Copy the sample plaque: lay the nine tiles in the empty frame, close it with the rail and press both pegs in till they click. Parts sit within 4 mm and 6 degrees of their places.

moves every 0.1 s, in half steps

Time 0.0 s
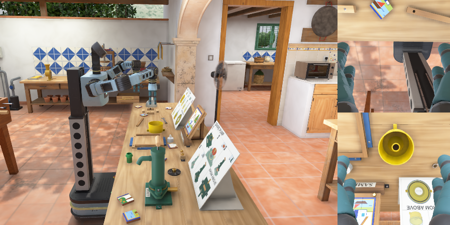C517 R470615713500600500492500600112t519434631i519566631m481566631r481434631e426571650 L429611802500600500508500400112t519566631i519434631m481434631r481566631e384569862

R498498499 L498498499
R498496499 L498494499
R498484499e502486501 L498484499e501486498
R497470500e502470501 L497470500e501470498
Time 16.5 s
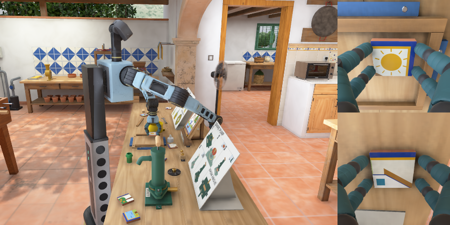C517 R569673610500600500599500511064t519460631i519540631m481540631r481460631e513576578 L472664674500600500600500506052t519534631i519465631m481466631r481534631e442585740

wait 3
L497500500
R496496502
hold
R496496502
hold
hold
L497500503
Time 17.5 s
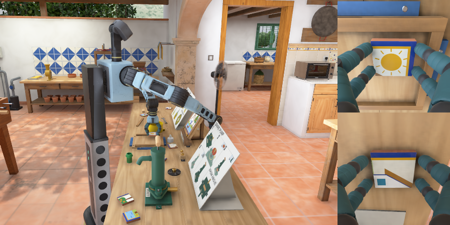C517 R569673610500600500599500511064t519460631i519540631m481540631r481460631e513576578 L472665674500600500600500506052t519534631i519465631m481466631r481534631e442585740

L498504506
L496508507
L496510505
L496512502
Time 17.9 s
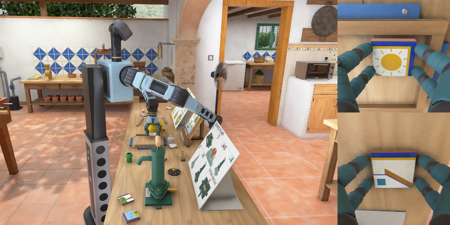C517 R569673610500600500599500511064t519460631i519540631m481540631r481460631e513576578 L472666674500600500600500507052t519534631i519465631m481466631r481534631e442585740

L497512500
L497512500
L497512500t500490499
L497512500
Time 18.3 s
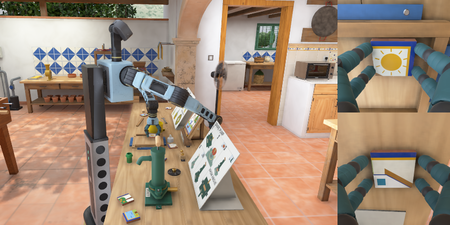C517 R569673610500600500599500511064t519460631i519540631m481540631r481460631e513576578 L472668674500600500600500506052t519534631i519465631m481466631r481534631e442586739

L499510502
L499506502
hold
hold
L499502502t500494499i500511498m500511498r500490498
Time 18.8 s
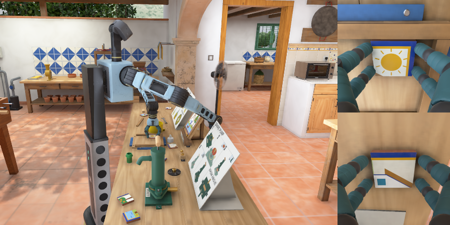C517 R569673610500600500599500511064t519460631i519540631m481540631r481460631e513576578 L472670675500600500600500506053t519534631i519465631m481465631r481534631e442587739

L500502500t500499500i500502500m500502500r500498500
Lt500502500i500498500m500498500r500502500
L499500502500498497500t500504500i500496500m500496500r500504500
L499494502500498487500t500504500i500496500r500504500
L499488502501500477500m500497500
